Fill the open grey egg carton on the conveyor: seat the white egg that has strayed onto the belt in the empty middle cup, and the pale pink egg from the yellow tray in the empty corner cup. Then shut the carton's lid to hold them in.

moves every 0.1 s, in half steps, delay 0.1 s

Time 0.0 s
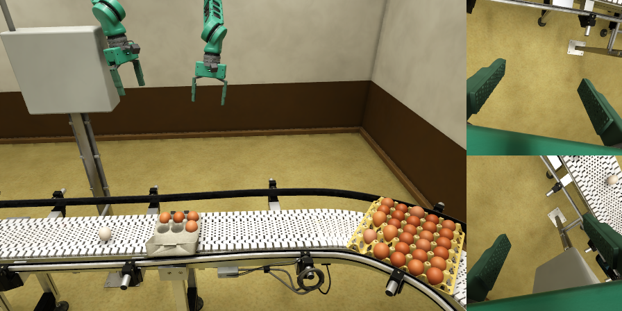C530 R409587519513599494465499406104e360489600 L473608540486597480401488510104e477508639

hold
B502502500
B506507500
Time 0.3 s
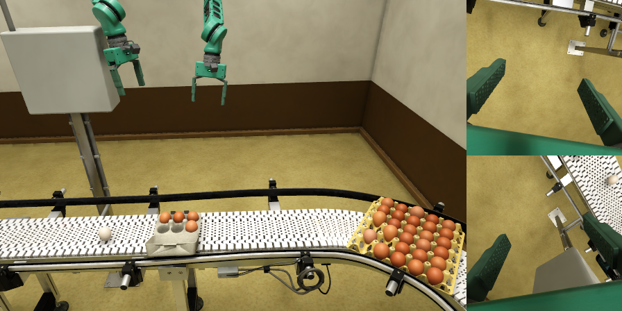C530 R409587519513599494465499406104e360489600 L473608540486597480401488510104e477508639

B513514500
B520521500
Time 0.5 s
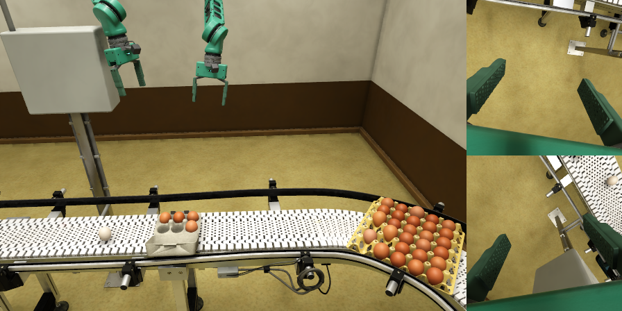C530 R411587518513599494465499406104e361489600 L475608539486597480401488510104e478508638

B527527501
B532533501
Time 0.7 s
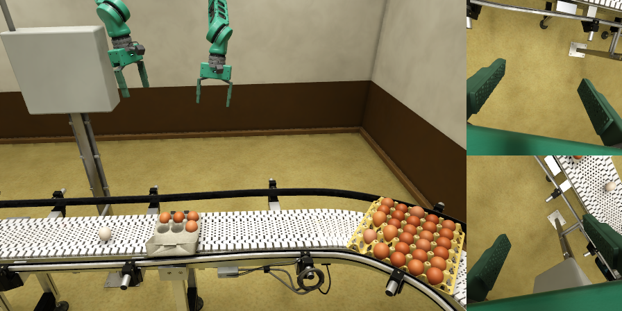C530 R416587513513599494465499406104e366489596 L480608534486597480401488510104e482508634

B537539501
B541544500
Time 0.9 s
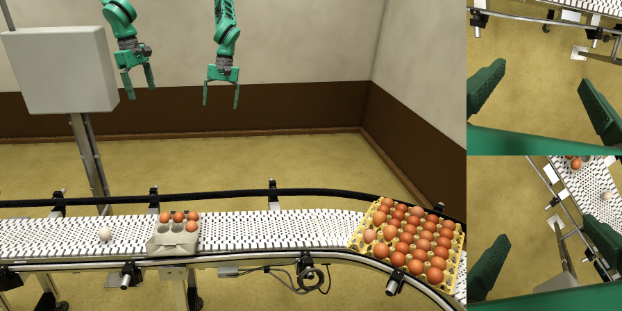C530 R423587506513599494465499406104e372489589 L487608527486597480401488509104e489508628

B545547501
B547549501
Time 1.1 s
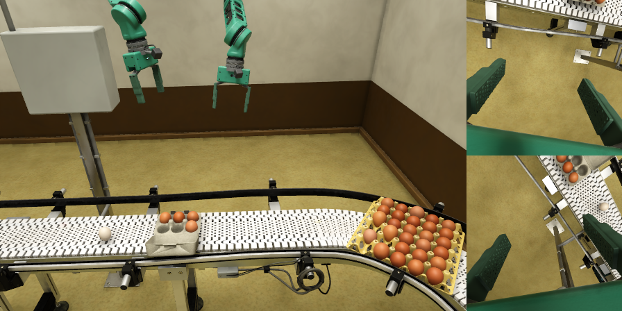C530 R433587497513599494465499406104e382489581 L497608518486597480401488509104e498508620

B549551501
B549551500
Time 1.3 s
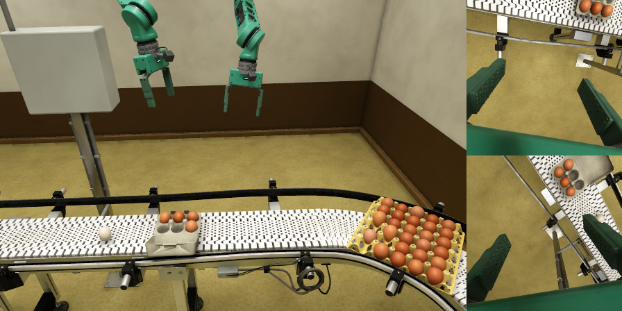C530 R444587487513599494465499406104e392489571 L508608509486597480401488509104e508508610

B548550501
B547549501
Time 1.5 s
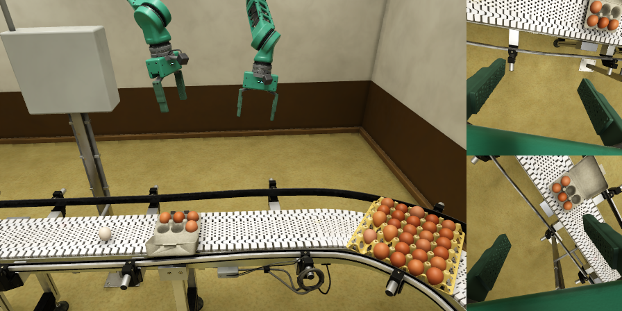C530 R456587477513599494465499406104e403489561 L519608498486597480401488509104e520508600

B546548501
B543545500
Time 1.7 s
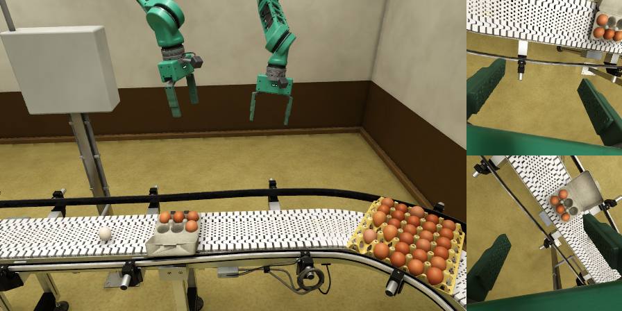C530 R466587468513599494466499406104e414489551 L530608489486597480401488509104e530508590

B539540501
B533535501
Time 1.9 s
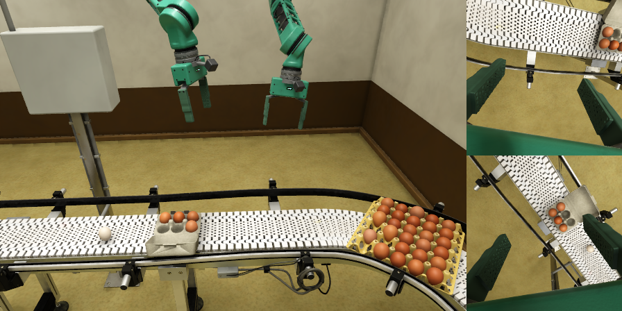C530 R476587459513599494466499406104e424489542 L540608480486597480401488509104e540508581

B528529501
B522523500
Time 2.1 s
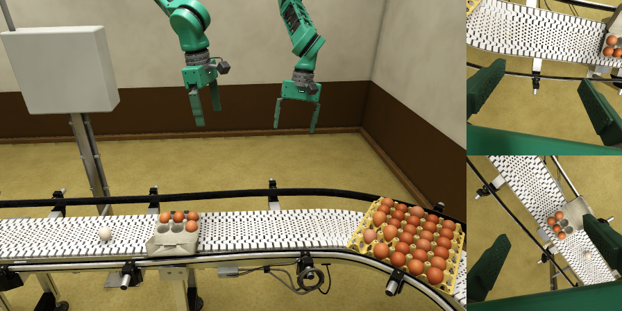C530 R483587452513599494466499406104e432489535 L547608474486597480401488509104e548508574

B516517500
B509510500
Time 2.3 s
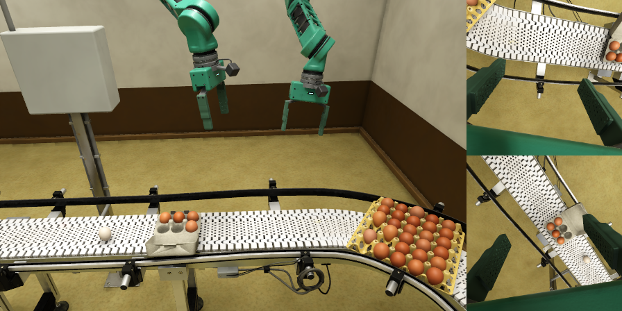C530 R488587448513599494466499406104e437489530 L552608469486597480401488509104e553508570

hold
hold
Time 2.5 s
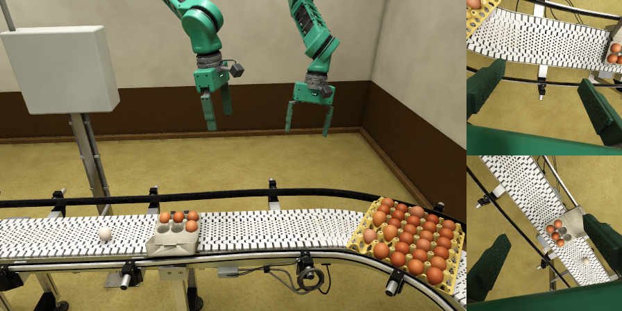C530 R490587447513599494466499406104e440489528 L554608468486597480401488509104e556508567

hold
hold
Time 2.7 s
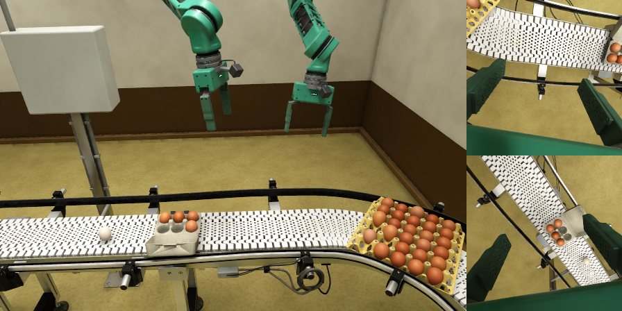C530 R489587447513599494466499406104e440489528 L553608469486597480401488509104e556508567

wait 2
E495500
E475499
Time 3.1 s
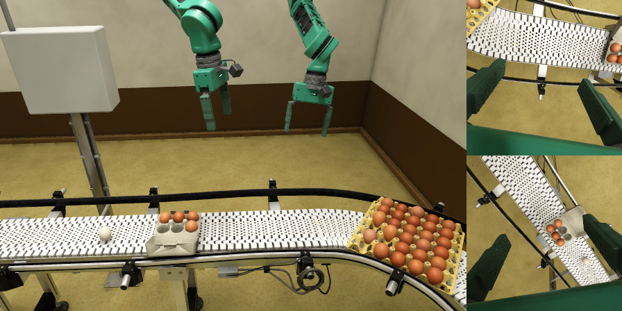C530 R489587447513599494466499406104e440489528 L553608469486597480401488509104e556508568

E444499
E410498
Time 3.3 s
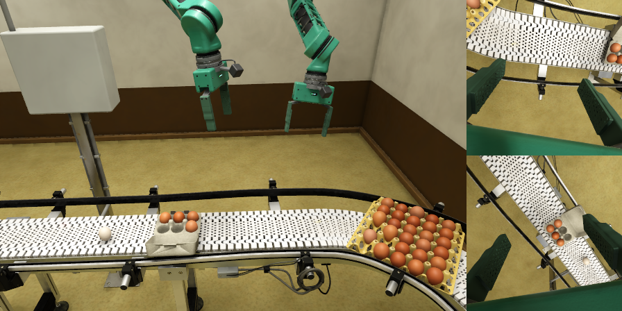C530 R489587447513599494466499406104e440489528 L553608468486597480401488509104e556508567

E382497
E367497
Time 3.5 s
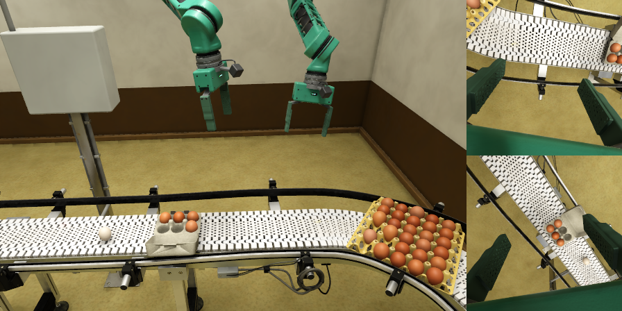C530 R490587447513599494466499406104e440489528 L553608468486597480401488509104e556508567

E367497
E384498
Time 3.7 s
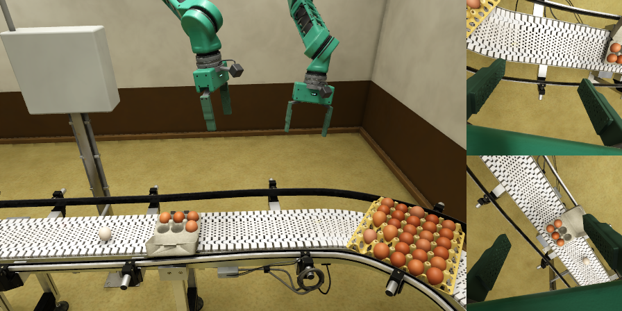C530 R490587447513599494466499406104e440489528 L553608468486597480401488509104e556508567

E415498
hold
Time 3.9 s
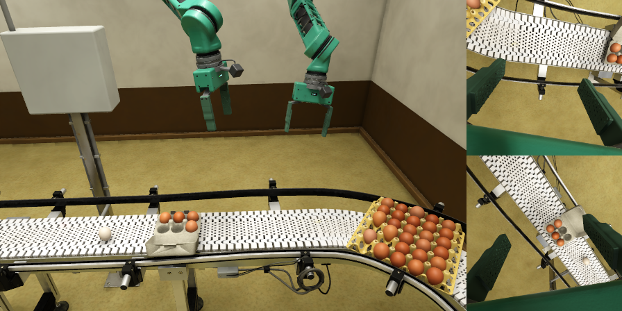C530 R490587447513599494466499406104e440489528 L553608468486597480401488509104e556508567

hold
hold
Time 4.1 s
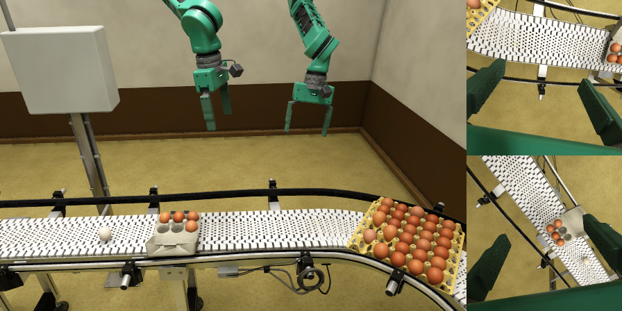C530 R490587447513599494466499406104e440489528 L553608468486597480401488509104e556508567

hold
hold
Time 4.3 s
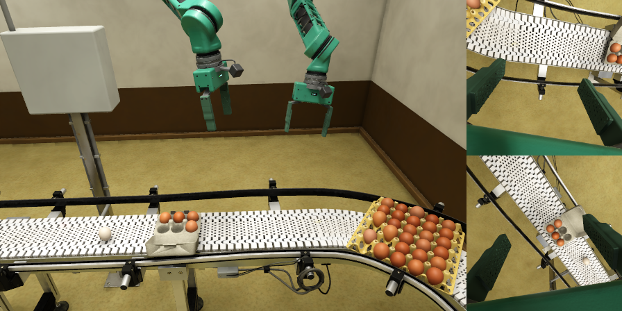C530 R490587447513599494466499406104e440489528 L553608468486597480401488509104e556508567

hold
hold
R500500500496478501500 L508492497498496498500
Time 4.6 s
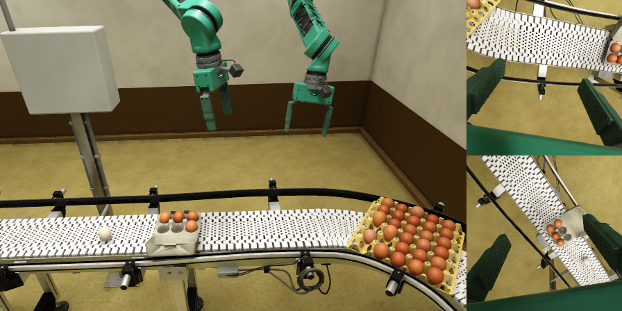C530 R490587447513599494466499406104e440489528 L553608468486597480401488509104e556508567

R500500500494452503500 L519480491495492497500
R500500500491422506500 L535462482491484495500
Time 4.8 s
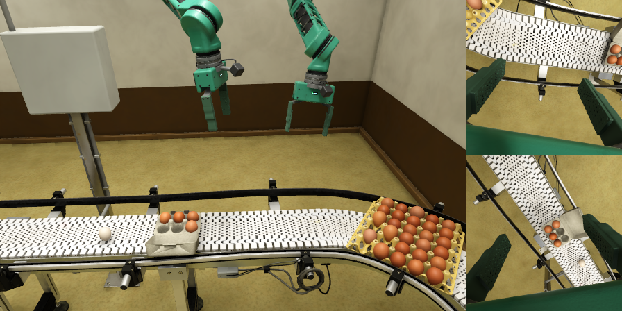C530 R490587447513599494476497403104e440489528 L554607468487597479401489507104e556508568

R500500500487400506500 L552446473487474492500
R500500502487390506500 L562434469484470490500
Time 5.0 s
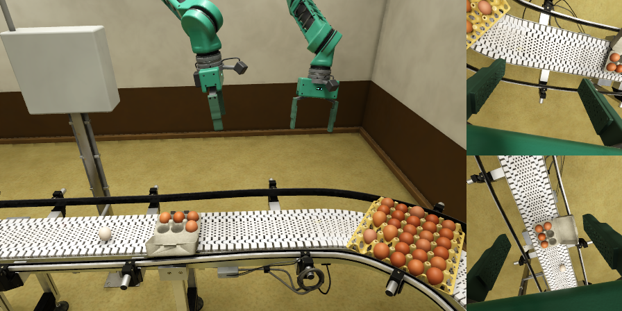C530 R490586447513599494506494400104e440489528 L558602466491596474400491501104e554507569

R500502502487388506500 L568426468482468489500
R502500498485388507500 L573424465482466489500
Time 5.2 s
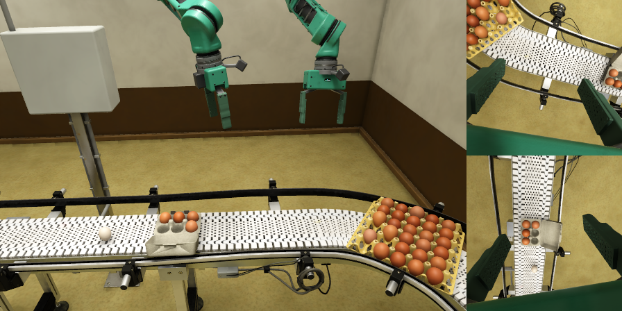C530 R489587447513599495545490411104e440490528 L565595463497595468401494490104e552506571

R500500500485388507500 L572424468482466489500
R498500500485388507500 L572424468482466489500
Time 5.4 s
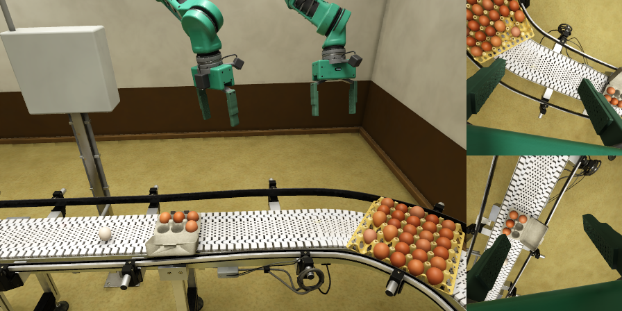C530 R490587447512599494576487436104e439491529 L573587459505592462402497478104e549505572

R500500500485386507500 L572424468482466489500
R500500500487386506500 L572424468482466489500
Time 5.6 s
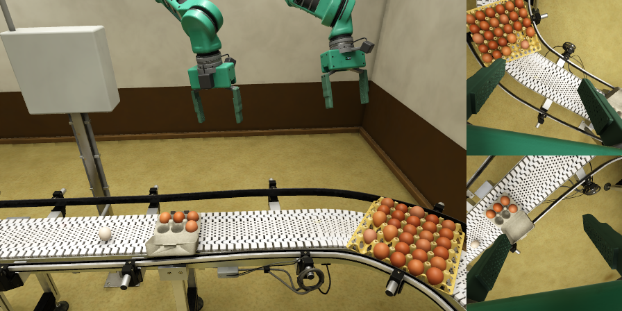C530 R489587447513599494595486472104e439492529 L580579456514589457406498467104e547504573

R500500500487386506500 L572424470482466487500
R500498498485388507500 L568428472484468489500
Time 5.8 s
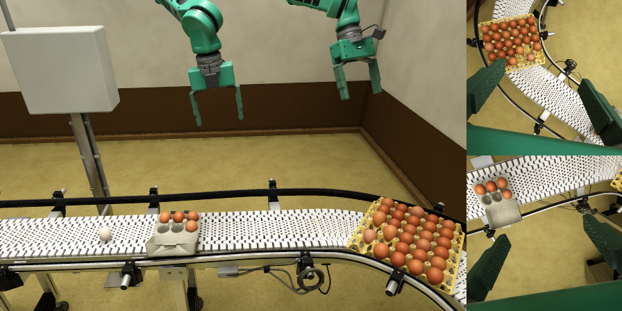C530 R490587447513599495598488514104e439493529 L588571453523586454411499455104e546504572

R500500500485390507500 L561436476486472490500
R500500500485388507500 L546450482488478492500
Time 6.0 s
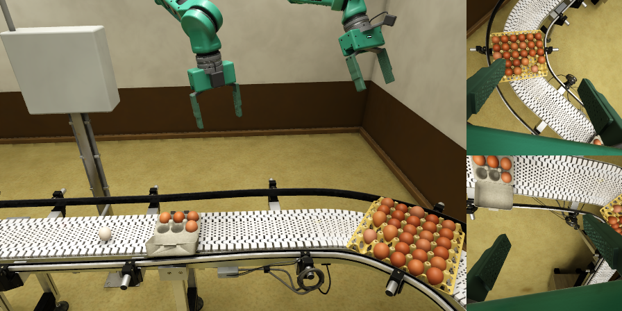C530 R489587447513599494585492551104e439494530 L595564450531582452416500446104e545505571

R500502500487388506500 L529470489493486495500
R498500502487386506500 L512488496
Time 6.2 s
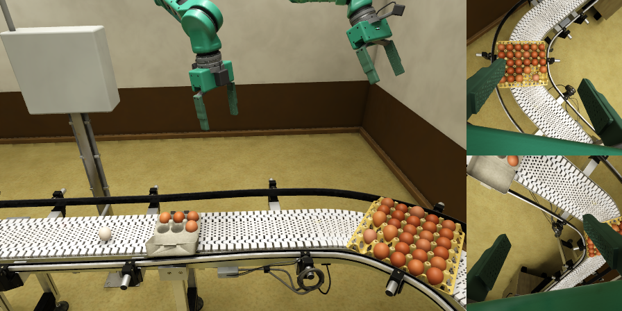C530 R490586447513599494558497581104e439495530 L599559449537579452420500440104e545506569

R500500500485388507500 L504496497
R500500500485386507500
